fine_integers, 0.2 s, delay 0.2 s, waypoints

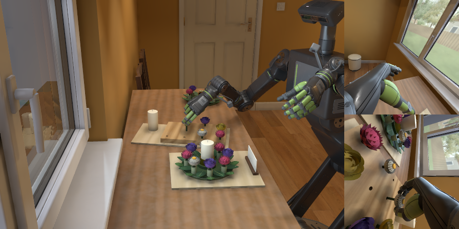R 538 -246 925, 46 -44 -77, 69 72 0, 35, tips 15 22 124, 24 71 125, 6 73 125, -10 41 58, -21 41 52. L 441 331 1188, 78 -34 -53, -43 -90 -6, 96, tips 15 12 123, 21 -106 124, 4 -106 125, -13 -107 122, -28 -104 102. Base. Camera 1128 1278 1585, -30 -88 -36, -95 32 -1
53792,-24604,92506,9203,23031,-3338,3493,1527,2227,12432,2391,7108,12522,620,7331,12497,-951,4050,5777,-2143,4067,5221,44133,33088,118784,25430,-6266,14231,9600,1502,1198,12309,2112,-10564,12424,397,-10618,12530,-1257,-10691,12154,-2816,-10437,10222,0,0,0

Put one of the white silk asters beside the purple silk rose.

53463,-25308,95174,9229,22995,-3493,1925,1528,3022,12232,2287,6714,12418,617,6891,12398,-1005,4105,5721,-2113,4078,5205,44151,33064,118784,25428,-6272,14245,9600,1501,1195,12310,2112,-10563,12425,397,-10616,12531,-1257,-10692,12153,-2816,-10436,10223,-1,-2,0
